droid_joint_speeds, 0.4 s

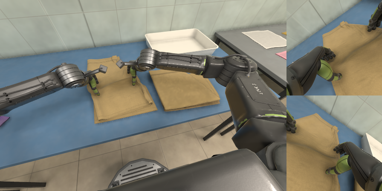R joints 79 35 -86 100 47 -64 71, 565 -70 801, 6 17 -98, 99 9 7, 75, tips 16 5 127, 21 96 126, 4 94 126, -13 97 123, -30 93 108. L joints 81 40 -88 108 44 -74 82, 537 119 799, 6 -10 -99, -99 -11 -5, 64, tips 15 -7 124, 21 -86 126, 4 -86 125, -13 -87 121, -28 -89 109. Torso joints 280. Base. Head -14 52. Camera 94 -18 1241, 60 -15 -79, -24 -97 0

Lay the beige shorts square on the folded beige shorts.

[0.01, -0.01, 0.01, -0.03, 0.06, 0.00, -0.03, 0.00, 0.001, -0.007, -0.003, 0.000, -0.010, 0.004, 0.000, 0.003, 0.000, 0.000, -0.011, 0.002, 0.003, 0.004, -0.002, 0.00, 0.00, 0.00, 0.00, 0.00, 0.00, 0.00, 0.34, 0.000, 0.000, 0.000, 0.000, 0.000, 0.000, 0.000, 0.000, 0.000, 0.000, 0.000, 0.000, 0.000, 0.000, 0.000, 0.000, 0.000, 0.000, 0.000, 0.00, 0.00]
